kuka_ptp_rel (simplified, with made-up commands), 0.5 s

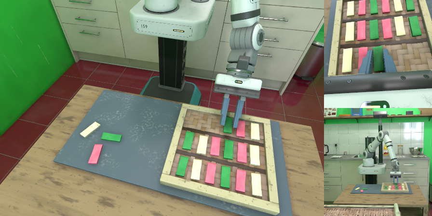R joints -45 47 107 71 -30 -36, 581 365 820, 70 3 -72, 5 -100 1, 21. Torso joints 485. Camera 955 308 1242, -64 -23 -73, -31 95 -2

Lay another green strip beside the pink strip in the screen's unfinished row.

PTP_REL {A1 -0.12, A2 0.41, A3 -0.35, A4 0.04, A5 -0.06, A6 0.08}
GRIP(17.4)
